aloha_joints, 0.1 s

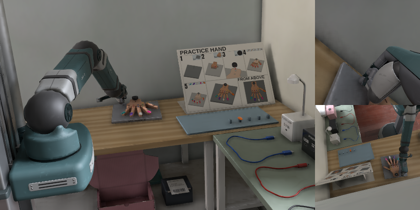R joints -72 70 60 -16 -7, 308 786 28, 22 44 -87, 18 86 48, 0, tips 21 44 80, 19 38 120, 6 43 75. Torso joints 568. Base. Camera 190 -939 591, 15 93 -32, 98 -18 -6
[-1.252, 1.229, 1.051, -0.288, -0.119, 0.00, 0.021, 0.044, 0.080, 0.019, 0.038, 0.120, 0.006, 0.043, 0.075, 0.568, 0.000, 0.000, 0.000]

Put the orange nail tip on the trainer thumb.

[-1.252, 1.152, 1.107, -0.268, -0.120, 0.00, 0.022, 0.045, 0.080, 0.018, 0.040, 0.121, 0.006, 0.043, 0.075, 0.568, 0.000, 0.000, 0.001]
